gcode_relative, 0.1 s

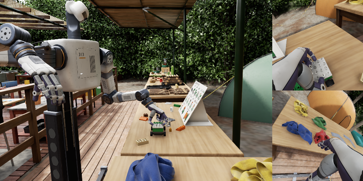R 358 -451 356, 0 0 -100, 100 0 0, 96, tips 15 -12 123, 21 106 124, 4 106 125, -13 107 122, -28 104 102. L 428 255 60, 11 -35 -93, -93 -35 2, 36, tips 16 -11 112, 16 -80 111, 6 -45 64, -10 -43 57, -22 -41 52. Base. Camera 905 -874 468, -48 87 -15, 88 48 -4

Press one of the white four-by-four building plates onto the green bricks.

T2 G91 G1 X-0.3 Y0.6 Z-2.4 A0.0 B0.0 C0.0 S20.9
T2 M100 (thumb) -0.3 0.0 -1.0
T2 M100 (middle) 0.0 0.0 -1.4
T2 M100 (ring) 0.1 0.1 -1.0
